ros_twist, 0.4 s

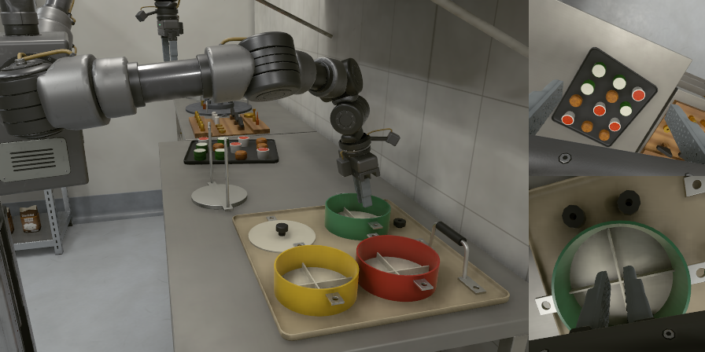R 718 -250 69, 23 -5 -97, -15 -99 1, 16. L 426 435 336, 0 0 -100, 0 100 0, 110. Base. Camera 133 -1055 484, 36 87 -35, 92 -38 0

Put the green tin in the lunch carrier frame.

right_twist: {linear: {x: -0.002, y: -0.002, z: -0.036}, angular: {x: 0.01, y: -0.02, z: 0.02}}
right_gripper: {position: 0.016}
left_twist: {linear: {x: 0.000, y: 0.000, z: 0.000}, angular: {x: 0.00, y: 0.00, z: 0.00}}
left_gripper: {position: 0.110}
cmd_vel: {linear: {x: 0.000, y: 0.000}, angular: {z: 0.000}}
